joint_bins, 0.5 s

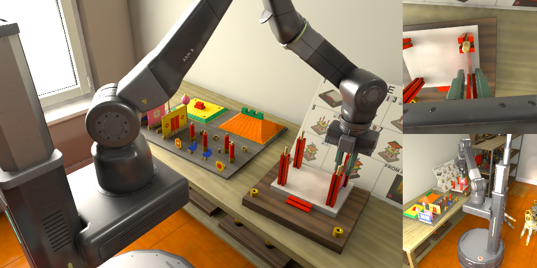R joints 38 52 75 1 52 -44, 467 -401 138, 2 0 -100, 9 -100 0, 18. Torso joints 416. Base. Camera -261 -605 651, 61 61 -52, 70 -72 -2

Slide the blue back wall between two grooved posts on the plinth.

115 101 148 128 135 142 63 128 128 128 128
